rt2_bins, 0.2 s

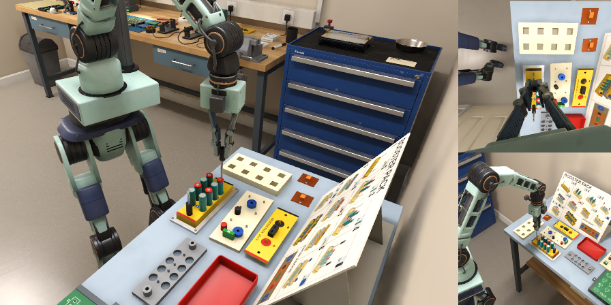R 503 115 998, 1 0 -100, 84 54 1, 14. Base. Camera 1076 -355 1488, -63 54 -56, 64 77 3

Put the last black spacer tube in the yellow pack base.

0 125 129 127 128 129 128 241 128 128 128
